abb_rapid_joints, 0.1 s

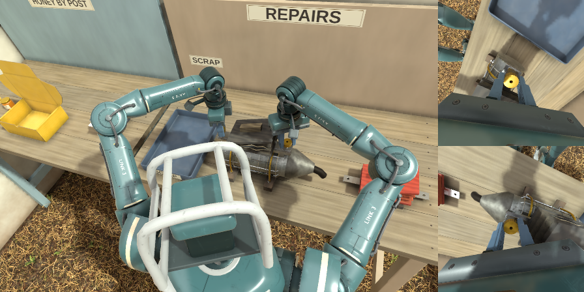R joints 114 22 -87 85 -68 103 -145, 454 -68 179, 0 1 -100, -52 85 1, 28. L joints 142 27 -129 90 -45 83 149, 462 155 180, 0 -1 -100, 96 27 0, 28. Torso joints 268. Base. Camera -171 -165 921, 57 31 -76, 33 -93 -13
T_ROB_R: MoveAbsJ [113.7,22.3,-87.2,85.4,-68.3,102.6,-145.2], vmax, fine, tool0;
T_ROB_R: g_MoveTo 28.0;
T_ROB_L: MoveAbsJ [141.7,27.0,-129.1,89.9,-44.9,82.8,149.5], vmax, fine, tool0;
T_ROB_L: g_MoveTo 27.9;
Set_torso [268.4];
Set_base [0.0,0.0,0.0];

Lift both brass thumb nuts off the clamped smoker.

T_ROB_R: MoveAbsJ [113.9,22.2,-87.1,85.3,-68.4,102.7,-145.3], vmax, fine, tool0;
T_ROB_R: g_MoveTo 20.1;
T_ROB_L: MoveAbsJ [141.7,26.9,-129.1,89.8,-44.9,83.0,149.4], vmax, fine, tool0;
T_ROB_L: g_MoveTo 20.1;
Set_base [-0.1,-0.1,0.0];
